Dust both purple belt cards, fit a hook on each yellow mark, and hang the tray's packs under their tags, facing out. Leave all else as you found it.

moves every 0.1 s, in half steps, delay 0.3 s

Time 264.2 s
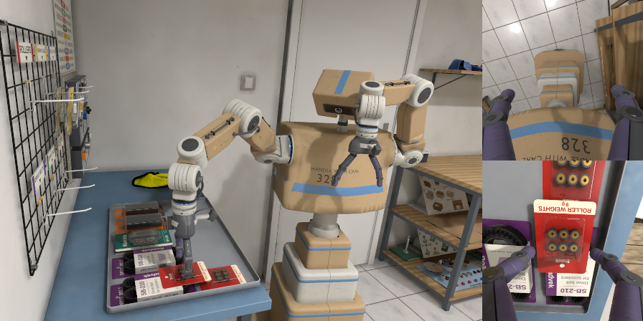C516 R472630437500600500536500407074t500454646i500545647e506540488 L599586492500600500401500487126t500575646i500426647e648515531

R503496503500476500500t500489500i500511500
R503496503500456500500
R503496503500440500500
R504496504500422500500e505522486
R504494504500412500500
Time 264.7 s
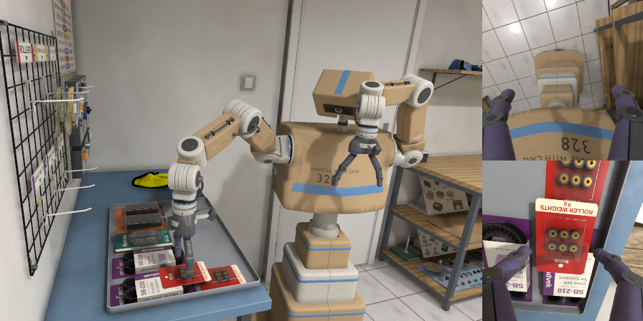C516 R472630437500600500544500410089t500446647i500552647e506541487 L599586492500600500401500487126t500575646i500426647e648515531

R506496505500406500500
R506496505500408500500
R504496504500408500500
R504496504500406500500
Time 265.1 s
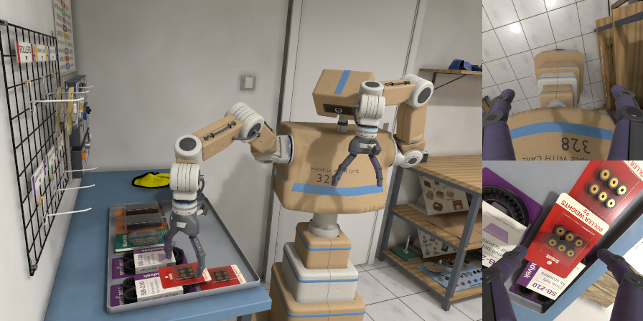C516 R473630437500600500589500454095t500444647i500556647e508544485 L599586492500600500401500487126t500575646i500426647e648515531

R504496504500406500500
R506496505500406500500
R505496507500406500500
R503498505500408500500
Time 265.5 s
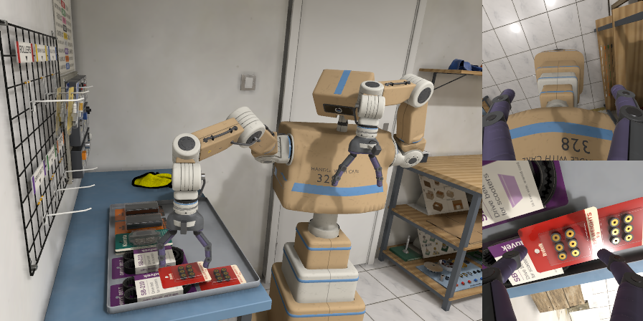C516 R473630438500600500599500513096t500444647i500556647e508546483 L599586492500600500401500487126t500575646i500426647e648515531

R504496504500408500500e494510498
R506496505500406500500e497500500
R506496505500406500500e499498501
R506496505500408500500e497504500
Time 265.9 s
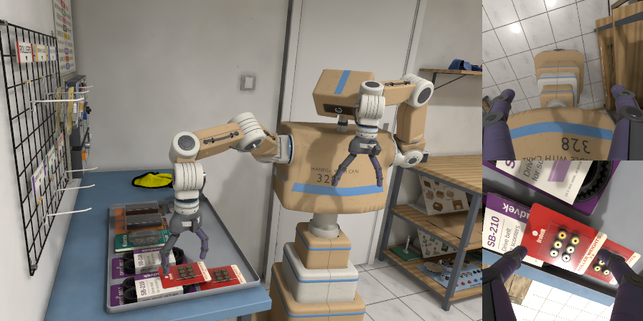C516 R474629438500600500568500574096t500444647i500556647e509550481 L599586492500600500401500487126t500575646i500426647e648515531

R504496504500418500500e497504500
R503496505500428500500
R503496505500450500500e499500501
R502496504499468501500
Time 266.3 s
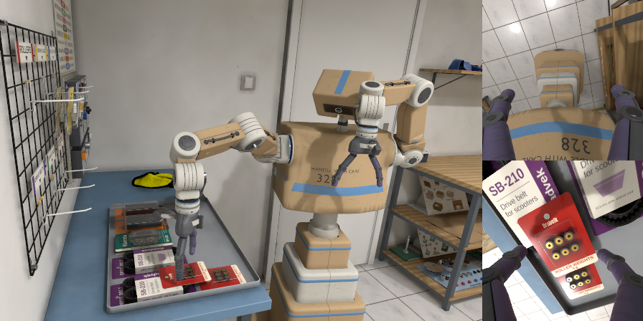C516 R475629438500600500497500600096t500444647i500556647e510549481 L599586492500600500401500487126t500575646i500426647e648515531

R503496503499484501500
hold
hold
hold
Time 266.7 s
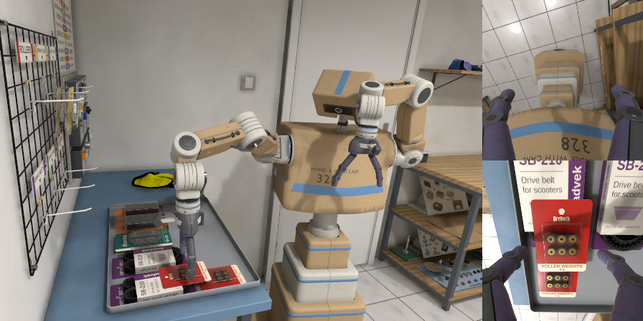C516 R475629438500600500464500593096t500444647i500556647e510549481 L599586492500600500401500487126t500575646i500426647e648515531

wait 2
R503496505
hold
R502496504
hold
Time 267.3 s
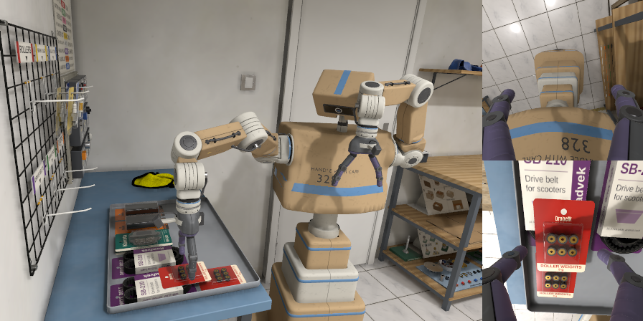C516 R475629438500600500463500593096t500444647i500556647e510549481 L599586492500600500401500487126t500575646i500426647e648515531

hold
R502504504
R502510504
R503518503
R504524501
R503524503
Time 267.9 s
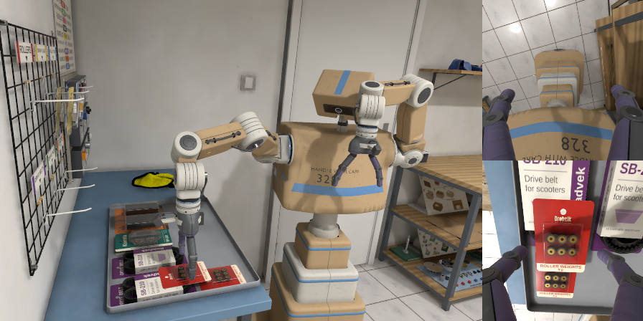C516 R475630439500600500464500593096t500444647i500556647e511550481 L599586492500600500401500487126t500575646i500426647e648515531

R502520504
R502512504
R502508504
R502508504501500499500
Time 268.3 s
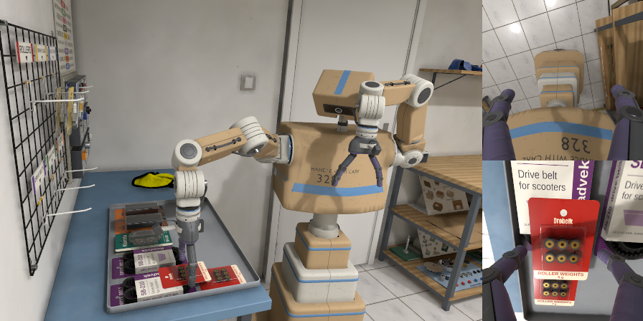C516 R475636438500600500463500593096t500444646i500556647e511553480 L599586492500600500401500487126t500575646i500426647e648515531

hold
R502506504
hold
hold
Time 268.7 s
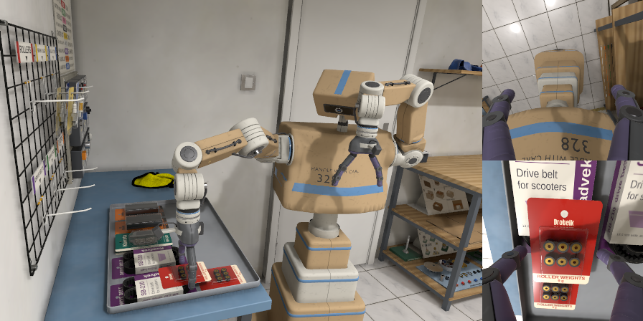C516 R475636438501600499463502593096t500443646i500556647e510553480 L599586492500600500401500487126t500575646i500426647e648515531

R503500505
R505496507501500501500
R512494508
R518492510
R520496510504500501500
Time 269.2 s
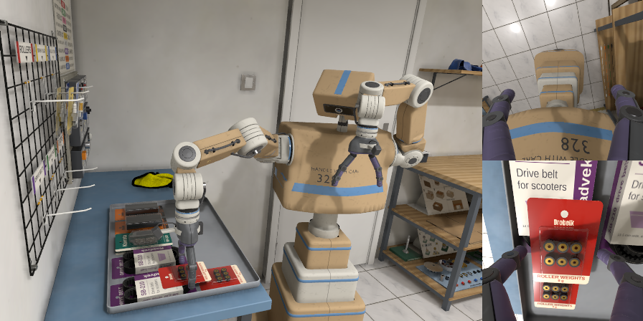C516 R475636438501600498463502593096t500444646i500556647e510553480 L599586492500600500401500487126t500575646i500426647e648515531

R518504510
R512506508
R504506504
hold
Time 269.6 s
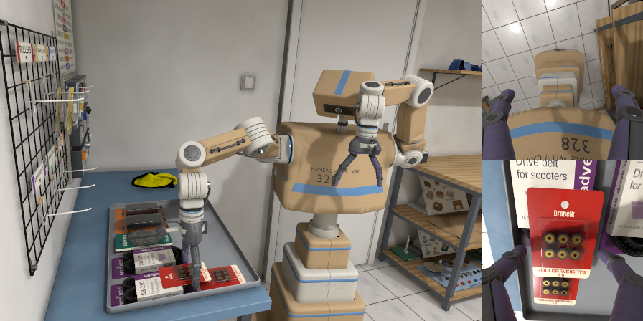C516 R478636439500600499463501593096t500443646i500556647e514552479 L599586492500600500401500487126t500575646i500426647e648515531

hold
hold
Rt500506500i500496500
hold
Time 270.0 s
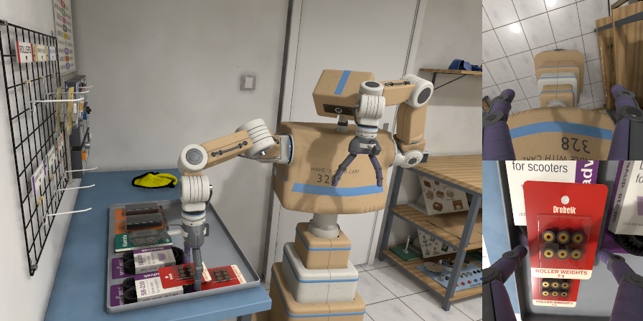C516 R478638440500600500463500593096t500443646i500556647e516553478 L599586492500600500401500487126t500575646i500426647e648515531

Ri500496500
Ri500496500
Ri500496500
Rt500499500i500501500
Rt500505500i500490500
Rt500514500i500477499
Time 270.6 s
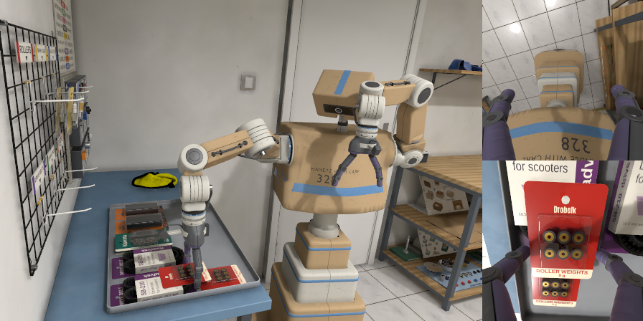C516 R478638440500600500463500593086t500448646i500551647e516553478 L599586492500600500401500487126t500575646i500426647e648515531

Rt500521499i500468496
Rt500519498i500474496
Rt500524495i500476494
Rt500524494i500478493
Rt500524494i500481495
